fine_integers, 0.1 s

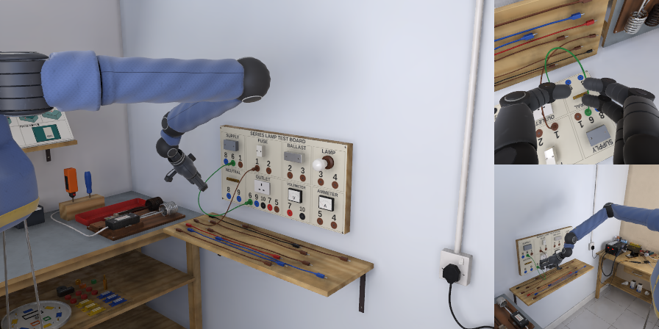R 906 -279 1045, 73 -11 -68, 49 77 40, 18, tips 0 -20 159, 15 19 160, -15 20 160. Base. Camera -831 -1059 1577, 92 31 -24, 32 -95 -1
90608,-27879,104450,8241,21720,2218,1752,0,-2038,15875,1517,1947,16005,-1517,1980,16005,0,0,0

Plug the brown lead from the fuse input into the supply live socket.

89750,-23280,101757,7033,22498,2283,1730,0,-2045,15873,1517,1889,16018,-1517,1954,15994,9,-1,2
